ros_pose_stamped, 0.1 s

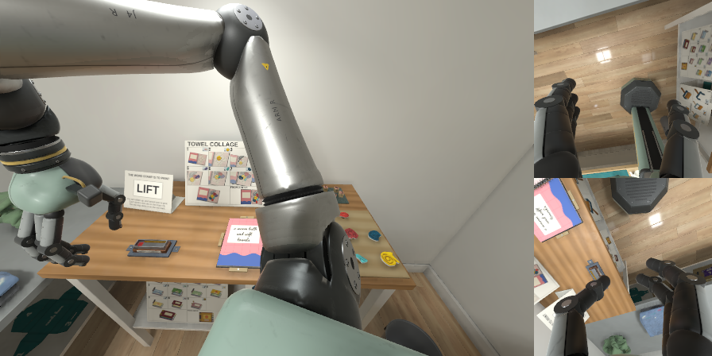R 446 -188 304, 0 0 -100, 0 100 0, 37, tips 0 -28 145, 23 41 147, 0 27 146, -23 52 147. L 552 278 263, 0 0 -100, 0 -100 0, 126, tips 0 76 145, 23 -74 147, 0 -74 147, -23 -74 147. Base. Head -71 33. Camera 84 -84 567, 27 -79 -54, -95 -33 0
right_pose: {position: {x: 0.4462, y: -0.1878, z: 0.3036}, orientation: {x: 0.000, y: -1.000, z: 0.000, w: 0.001}}
right_gripper: {position: 0.0370}
right_thumb: {thumb_x: 0.0000, thumb_y: -0.0282, thumb_z: 0.1452}
right_index: {index_x: 0.0230, index_y: 0.0412, index_z: 0.1469}
right_middle: {middle_x: 0.0000, middle_y: 0.0266, middle_z: 0.1464}
right_ring: {ring_x: -0.0230, ring_y: 0.0524, ring_z: 0.1468}
left_pose: {position: {x: 0.5525, y: 0.2783, z: 0.2633}, orientation: {x: 1.000, y: 0.000, z: -0.001, w: 0.000}}
left_gripper: {position: 0.1261}
left_thumb: {thumb_x: 0.0000, thumb_y: 0.0757, thumb_z: 0.1449}
left_index: {index_x: 0.0230, index_y: -0.0740, index_z: 0.1465}
left_middle: {middle_x: 0.0000, middle_y: -0.0740, middle_z: 0.1465}
left_ring: {ring_x: -0.0230, ring_y: -0.0740, ring_z: 0.1465}
base: {forward: 0.0000, left: 0.0000, turn_left: 0.000}
head: {pan: -1.240, tilt: 0.575}

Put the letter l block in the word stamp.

right_pose: {position: {x: 0.4445, y: -0.1917, z: 0.3027}, orientation: {x: 0.000, y: -1.000, z: 0.000, w: 0.000}}
right_gripper: {position: 0.0372}
right_thumb: {thumb_x: 0.0000, thumb_y: -0.0283, thumb_z: 0.1451}
right_index: {index_x: 0.0230, index_y: 0.0410, index_z: 0.1469}
right_middle: {middle_x: 0.0000, middle_y: 0.0266, middle_z: 0.1468}
right_ring: {ring_x: -0.0230, ring_y: 0.0523, ring_z: 0.1465}
left_pose: {position: {x: 0.5525, y: 0.2785, z: 0.2633}, orientation: {x: 1.000, y: 0.000, z: 0.000, w: 0.000}}
